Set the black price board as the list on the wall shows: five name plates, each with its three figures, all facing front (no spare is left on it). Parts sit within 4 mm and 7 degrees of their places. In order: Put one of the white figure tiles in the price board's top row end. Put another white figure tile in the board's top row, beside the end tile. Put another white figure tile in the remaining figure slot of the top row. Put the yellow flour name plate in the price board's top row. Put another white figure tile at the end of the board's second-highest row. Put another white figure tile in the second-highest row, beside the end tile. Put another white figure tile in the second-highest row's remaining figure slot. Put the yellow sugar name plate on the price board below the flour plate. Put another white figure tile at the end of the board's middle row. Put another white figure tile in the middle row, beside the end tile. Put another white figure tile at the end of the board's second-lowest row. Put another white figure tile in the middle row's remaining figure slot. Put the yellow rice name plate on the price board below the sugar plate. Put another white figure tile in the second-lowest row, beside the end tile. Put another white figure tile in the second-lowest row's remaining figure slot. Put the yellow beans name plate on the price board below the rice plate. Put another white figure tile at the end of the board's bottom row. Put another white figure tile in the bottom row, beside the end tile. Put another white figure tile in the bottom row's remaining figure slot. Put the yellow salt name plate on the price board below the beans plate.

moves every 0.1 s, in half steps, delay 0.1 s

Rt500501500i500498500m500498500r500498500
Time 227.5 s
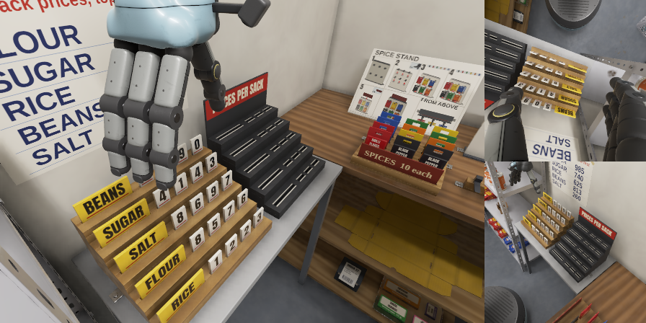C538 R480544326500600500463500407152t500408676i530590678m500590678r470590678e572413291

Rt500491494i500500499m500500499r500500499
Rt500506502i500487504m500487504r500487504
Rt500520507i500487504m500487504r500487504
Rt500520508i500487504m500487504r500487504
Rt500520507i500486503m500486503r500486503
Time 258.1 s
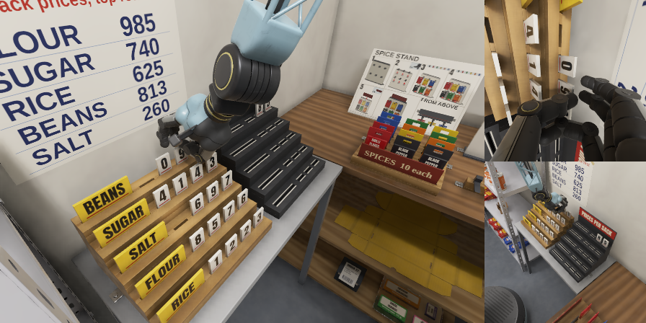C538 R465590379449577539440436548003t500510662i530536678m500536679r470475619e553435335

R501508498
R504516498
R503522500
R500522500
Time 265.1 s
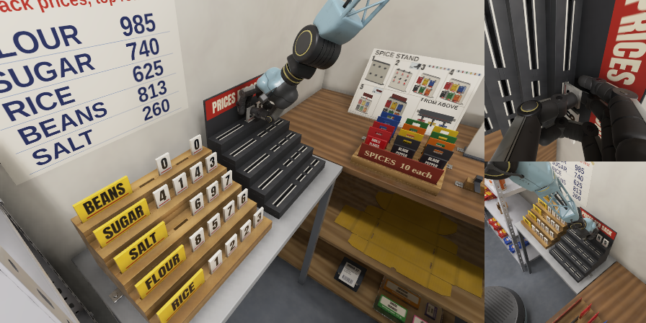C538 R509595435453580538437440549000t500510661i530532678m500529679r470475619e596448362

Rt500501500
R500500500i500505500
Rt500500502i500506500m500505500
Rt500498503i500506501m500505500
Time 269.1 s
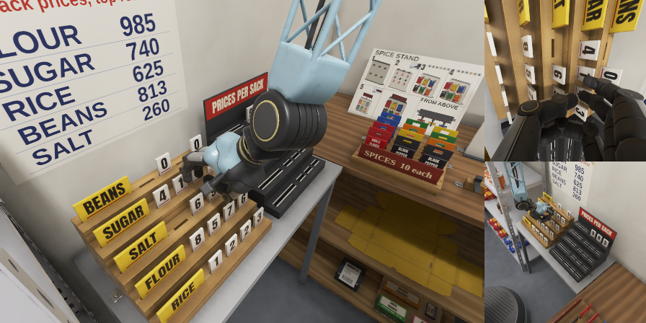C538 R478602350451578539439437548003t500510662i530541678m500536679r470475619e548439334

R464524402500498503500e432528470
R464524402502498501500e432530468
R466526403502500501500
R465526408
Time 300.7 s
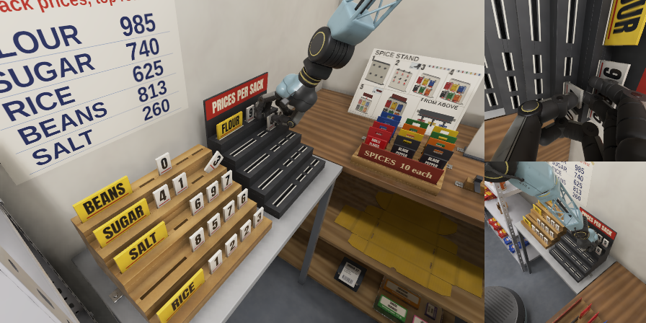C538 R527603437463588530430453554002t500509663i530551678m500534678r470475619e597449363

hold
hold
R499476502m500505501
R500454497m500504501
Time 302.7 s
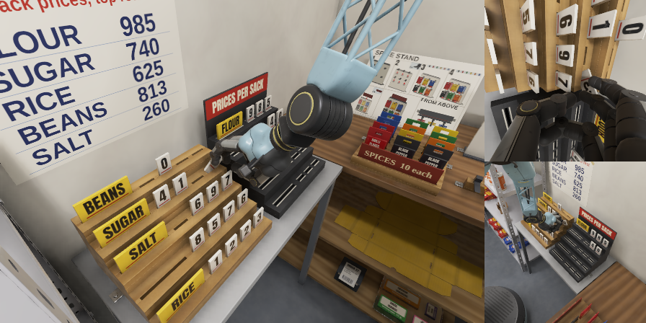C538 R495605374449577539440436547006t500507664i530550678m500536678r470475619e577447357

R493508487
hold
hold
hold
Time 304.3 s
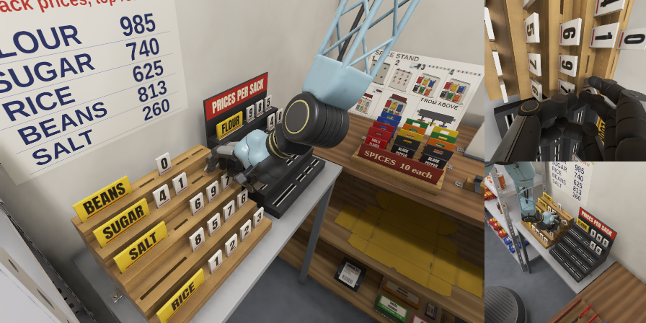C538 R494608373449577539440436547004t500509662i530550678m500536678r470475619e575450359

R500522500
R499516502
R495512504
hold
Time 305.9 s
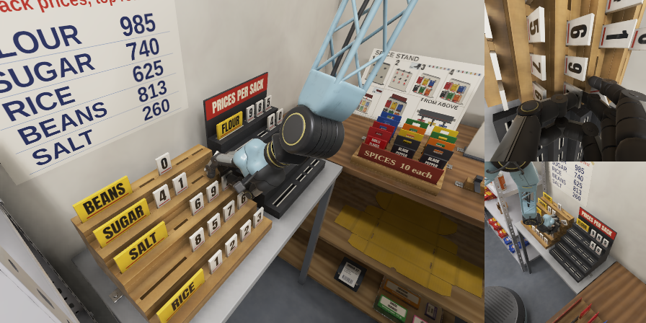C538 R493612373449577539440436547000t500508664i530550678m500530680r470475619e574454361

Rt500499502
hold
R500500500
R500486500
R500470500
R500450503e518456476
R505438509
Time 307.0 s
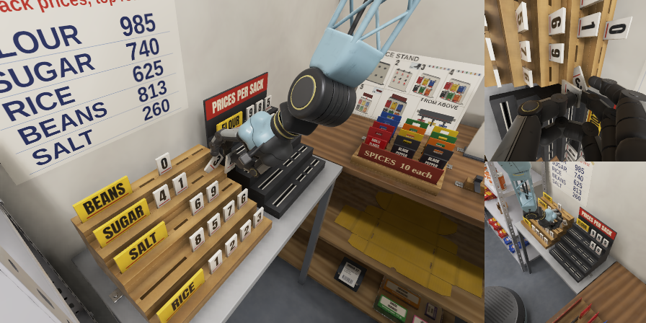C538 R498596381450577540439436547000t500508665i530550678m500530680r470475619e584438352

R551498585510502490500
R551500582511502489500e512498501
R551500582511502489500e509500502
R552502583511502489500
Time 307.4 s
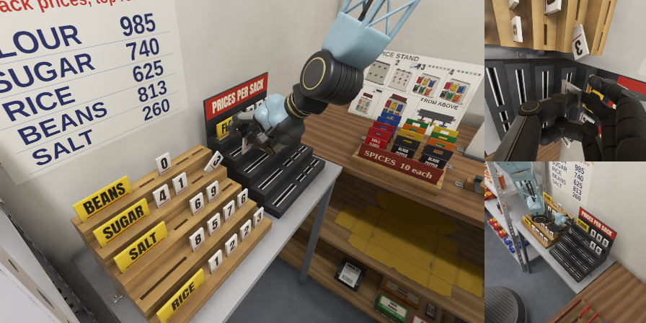C538 R511596401457577546434438543000t500508665i530550678m500530680r470475619e587438352

R551502582509502492500
R548502582508502493500
R539502573
R524504561
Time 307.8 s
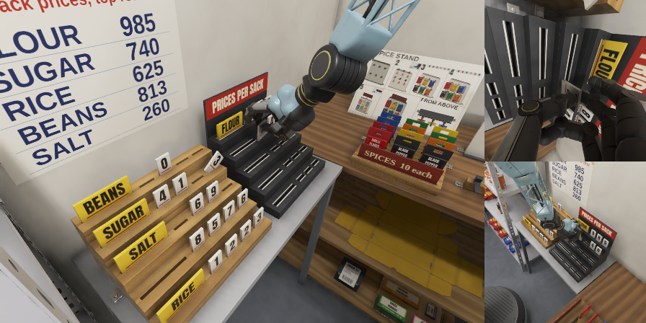C538 R520596417461577550432439540000t500508665i530550678m500530680r470475619e591439355

R505504542
R492504527
R488502509
R493502502
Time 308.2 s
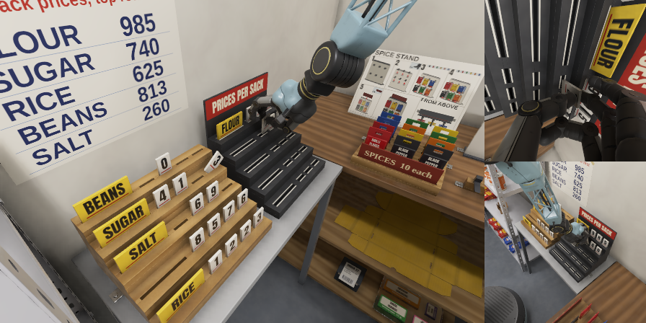C538 R520597425461577550431439540000t500508665i530550678m500530680r470475619e591442357

hold
hold
R500500497500500497500
R500498497498500493500
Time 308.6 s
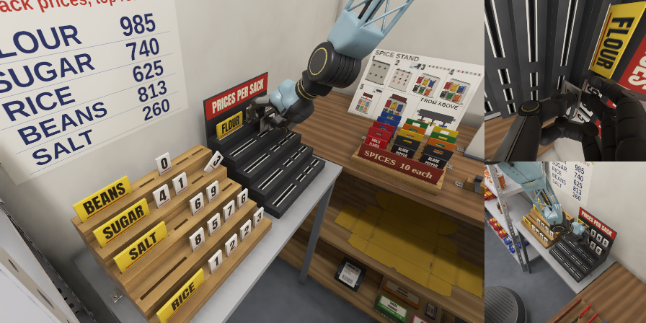C538 R520597425461577551431439540000t500508665i530550678m500530680r470475619e590442356

R496496499495502491500
R496500502
R495504504498502496500
R495508504
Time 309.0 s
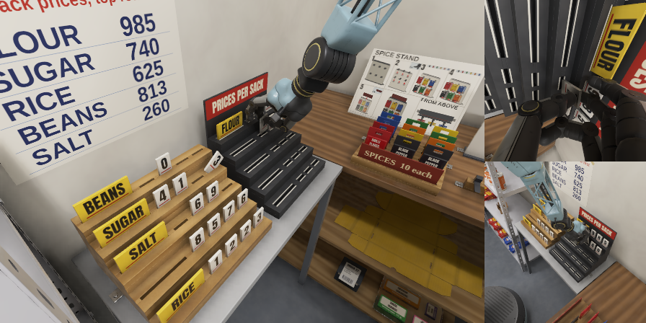C538 R520597425465580549429444542000t500508665i530550678m500530680r470475619e583440354

R493508502
R496508499
R498506496
R496504495
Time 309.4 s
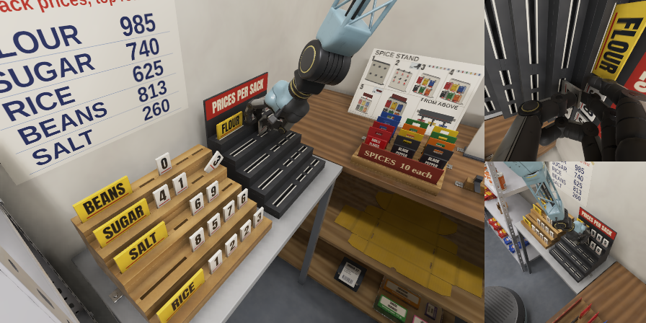C538 R519599425466580549429444542000t500508665i530550678m500530680r470475619e581441354

R496504495
R500504500494498505500
R505506506487498510500
R510506510485500513500
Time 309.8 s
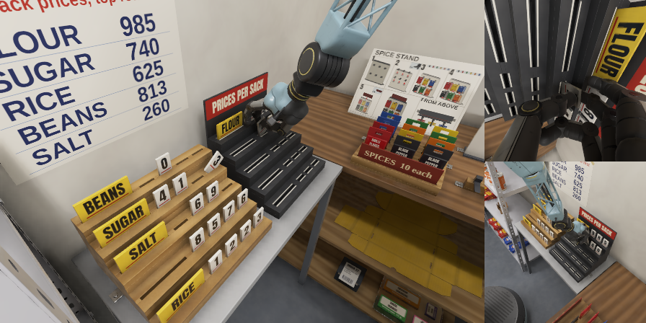C538 R518600425463581545430444544000t500508665i530550678m500530680r470475619e586443357

R505506509486500512500
R504506508486498512500
R504508505490498510500
R505510506492498507500
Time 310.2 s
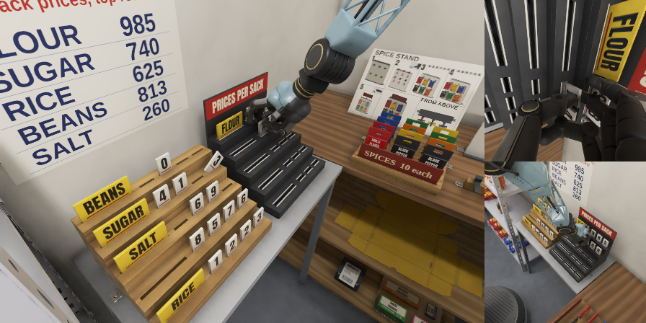C538 R519602426457582538434443549000t500508665i530550678m500530680r470475619e599448362

hold
R500504500499500502500
R500500500
hold
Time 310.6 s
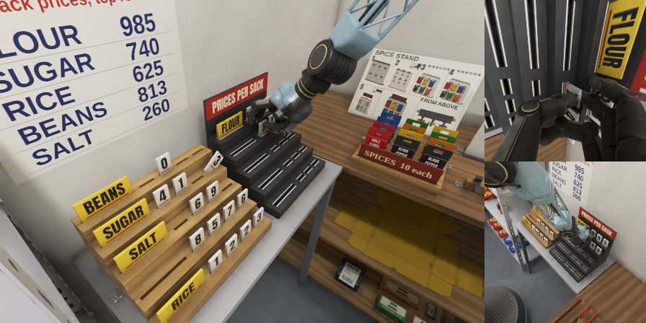C538 R520603427455582536435443550000t500508665i530550678m500530680r470475619e602450364

Rt500500499m500504500
R500500500t500502496
Rt500501497m500504500
Rt500501497m500504500
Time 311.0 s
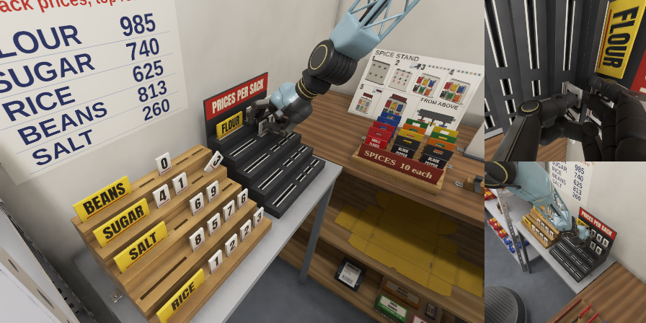C538 R520603427455582536435443550001t500509663i530550678m500533680r470475619e602450364

Rm500503499
Rt500501500
Rt500500501
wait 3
R500476500
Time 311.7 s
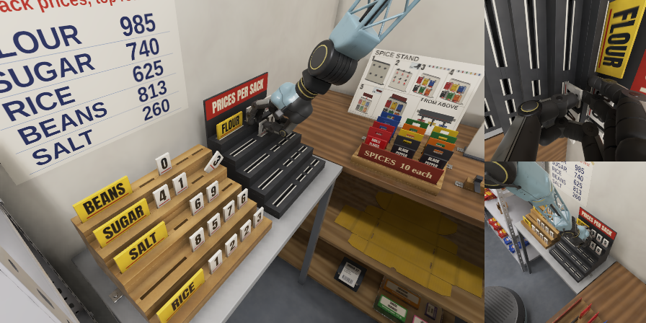C538 R519603427455582536435443550004t500509663i530550678m500536679r470475619e602450364

R498454496
R488450483
R472464464
R452482441
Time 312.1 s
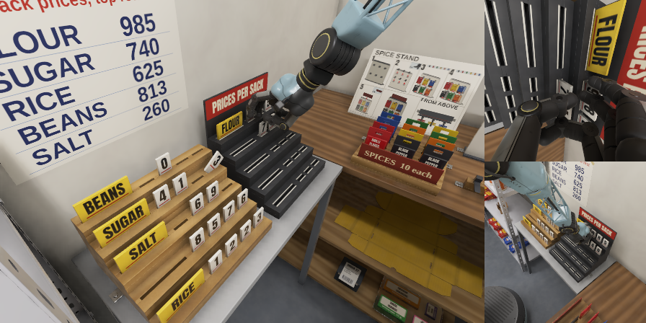C538 R518595424455582536435443550004t500509663i530550678m500536679r470475619e600443358

R437492421
R432500412e432480473
R432502412
R433504413502500501500
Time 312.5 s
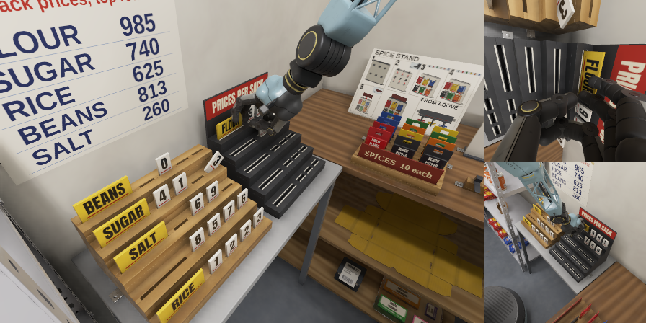C538 R505593408455582536435443550004t500509663i530550678m500536679r470475619e586438352

R432504415
R433504413500500503500
R433504413502500504500
R433504413
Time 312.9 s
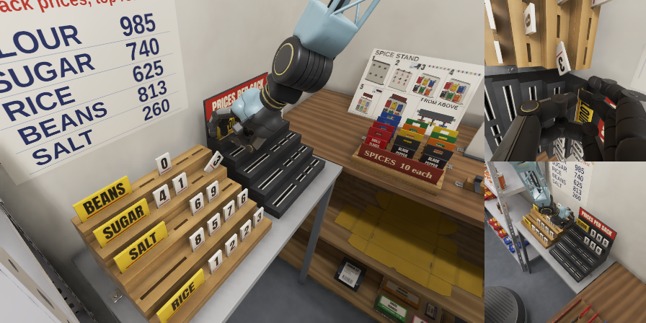C538 R491594390454581537436441550004t500509663i530550678m500536679r470475619e573436347

R432504412502500504500e438502475
R430502414502500504500e443506476
R435504414502500504500
R433504413502498504500
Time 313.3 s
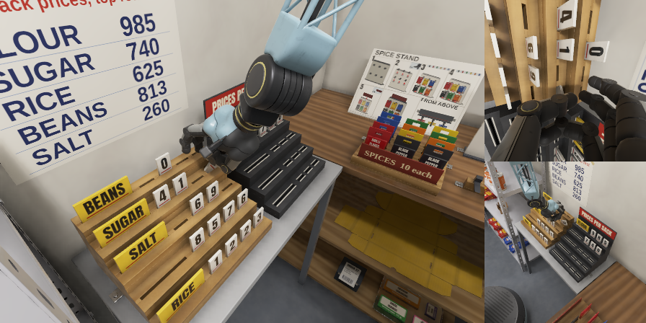C538 R474595369451579538438438549004t500509663i530550678m500536679r470475619e559437341

R431504412503498502500
R433504413503500502500
R432504412e435510460
R431504412500500503500e439512461
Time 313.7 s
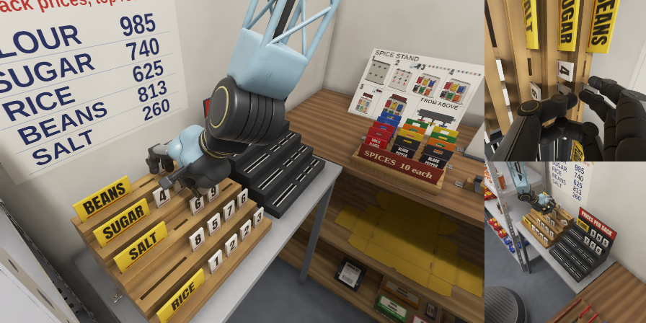C538 R462596353450577539439436548004t500509663i530550678m500536679r470475619e545439332

R433502416e440510454
R442502428e447508454
R454504439e458508463
R469506458e470510477
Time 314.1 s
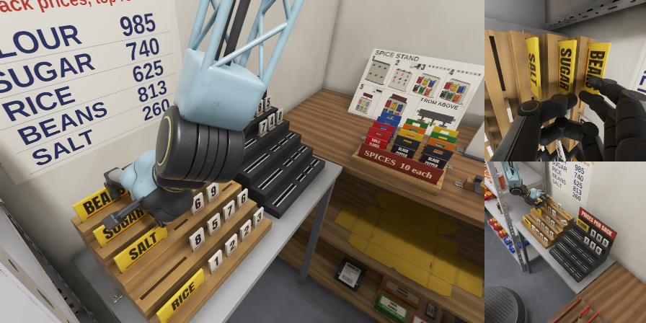C538 R448597336449577539440436547004t500509663i530550678m500536679r470475619e533441323

R480506474e480508487
R490504487e491506495
hold
hold
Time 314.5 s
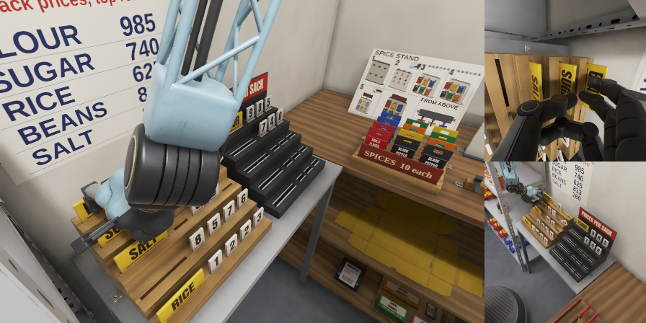C538 R444598331449577539440436547004t500509663i530550678m500536679r470475619e531442321

hold
hold
hold
hold
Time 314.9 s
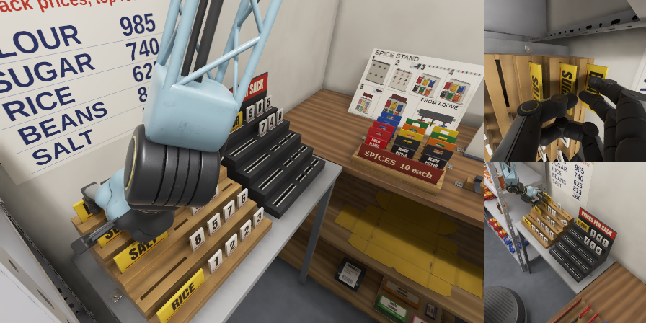C538 R444598331449577539440436547004t500509663i530550678m500536679r470475619e531442321

hold
R500510503
R500520503
R500524503
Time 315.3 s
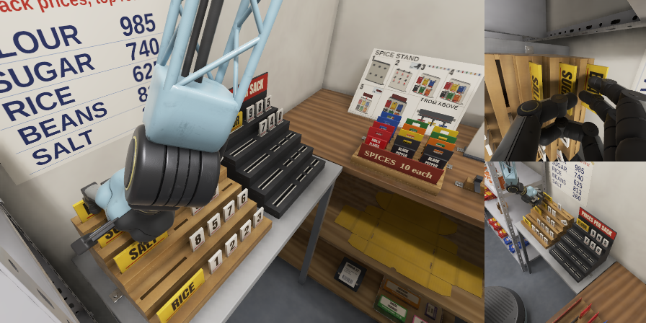C538 R444600331449577539440436548004t500509663i530550678m500536679r470475619e530444322

R500520500
R497516500
R495512504
hold
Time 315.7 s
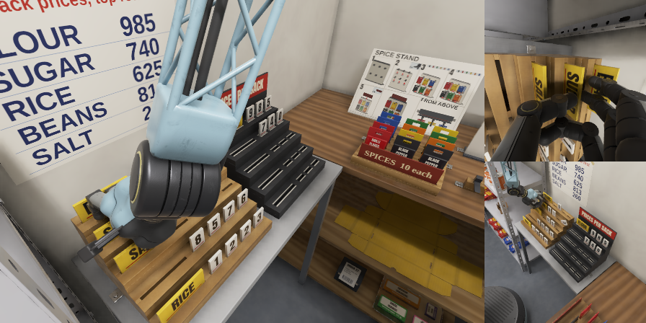C538 R444603332449577539440436547004t500509663i530550678m500536679r470475619e528447323

R500502500
hold
hold
Rm500495500
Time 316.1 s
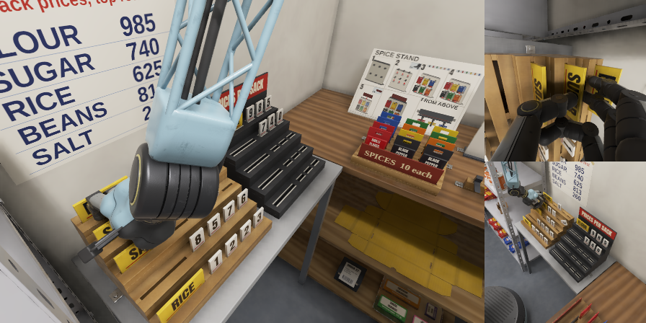C538 R444604332449577539440436547004t500509663i530550678m500536679r470475619e528448323

Rm500496501
hold
Rm500496500
Rm500495500
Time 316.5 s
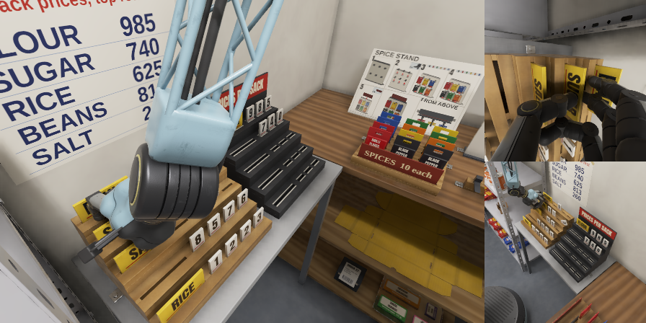C538 R444604332449577539440436547000t500509663i530550678m500532680r470475619e528448324

Rm500495500
Rt500500501m500495499
Rm500494499
Rt500499502
Rm500495499
hold
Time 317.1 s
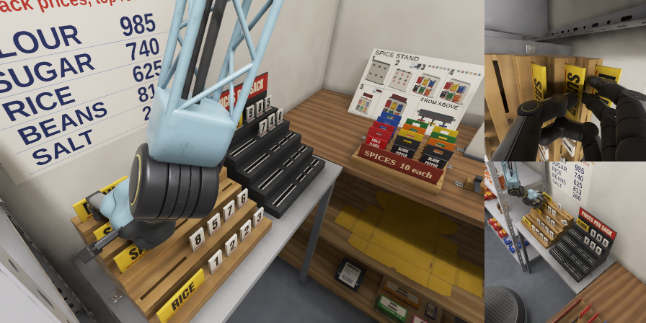C538 R444604332449577539440436547000t500508664i530550678m500529680r470475619e528448323

hold
R500484500
R500466500
R505444496
R516432495e537442475
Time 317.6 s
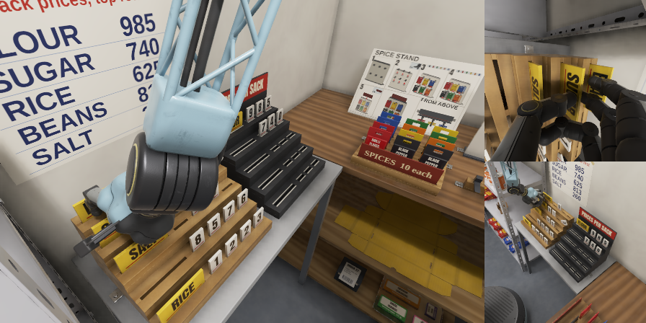C538 R444597332449577539440436547000t500508665i530550678m500529680r470475619e531442320

R537430514
R556440538
R568468562
R570494576
